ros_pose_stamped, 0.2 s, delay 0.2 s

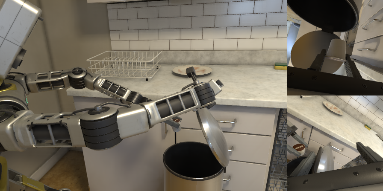R 684 -305 1009, 67 65 -37, 69 -36 63, 110. L 652 -184 858, 62 -66 -42, 72 70 -4, 48. Camera 129 -885 1322, 43 83 -36, 87 -48 -5
right_pose: {position: {x: 0.6836, y: -0.3048, z: 1.0093}, orientation: {x: -0.601, y: -0.568, z: -0.563, w: 0.006}}
right_gripper: {position: 0.1100}
left_pose: {position: {x: 0.6519, y: -0.1844, z: 0.8581}, orientation: {x: 0.318, y: 0.782, z: -0.225, w: 0.487}}
left_gripper: {position: 0.0480}

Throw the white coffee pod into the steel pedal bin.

right_pose: {position: {x: 0.6835, y: -0.3057, z: 1.0083}, orientation: {x: -0.601, y: -0.568, z: -0.563, w: 0.006}}
left_pose: {position: {x: 0.6289, y: -0.2455, z: 0.8108}, orientation: {x: 0.336, y: 0.758, z: -0.232, w: 0.509}}
left_gripper: {position: 0.0427}
